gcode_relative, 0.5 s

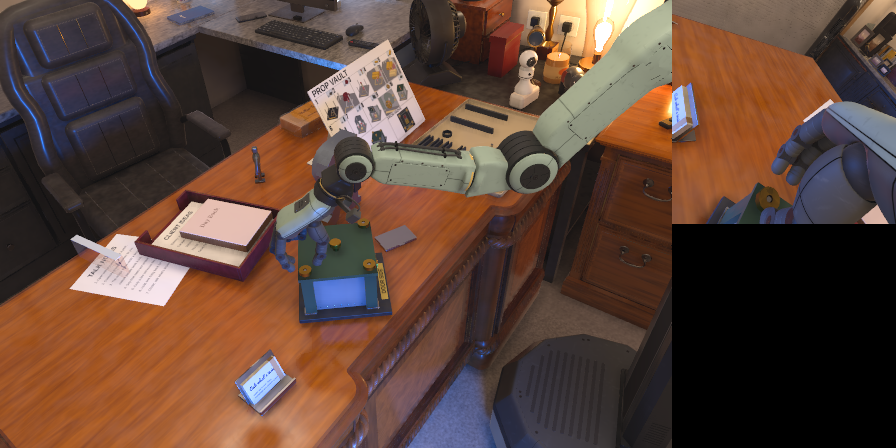R 708 370 176, 0 0 -100, 89 46 0, 36, tips 20 29 148, 31 84 150, 8 84 150, -13 48 80. Base. Camera 243 1076 983, 36 -67 -65, -91 -41 -8

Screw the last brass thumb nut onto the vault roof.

G91 G1 X0.0 Y0.0 Z0.0 A0.0 B0.0 C0.0 S71.9
M100 (thumb) 0.8 -36.8 0.5
M100 (index) -9.2 39.4 -1.3
M100 (middle) -0.2 -30.6 -52.0
